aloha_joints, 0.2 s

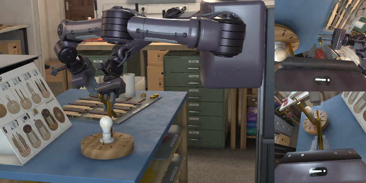R joints 89 62 -113 95 -30 42 -116, 489 -159 101, -2 82 -57, 94 -18 -28, 14. L joints 98 7 -104 61 -60 48 -30, 525 -100 187, -33 -55 -77, 1 -82 58, 27. Torso joints 773. Base. Camera 171 1512 574, 12 -96 -24, -99 -11 -4
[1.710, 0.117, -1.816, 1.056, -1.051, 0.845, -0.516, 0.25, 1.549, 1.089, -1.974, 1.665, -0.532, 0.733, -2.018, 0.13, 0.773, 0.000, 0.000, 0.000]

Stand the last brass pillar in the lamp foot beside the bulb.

[1.700, 0.113, -1.813, 1.059, -1.045, 0.834, -0.511, 0.25, 1.549, 1.090, -1.974, 1.666, -0.532, 0.734, -2.018, 0.00, 0.773, 0.000, 0.000, 0.000]
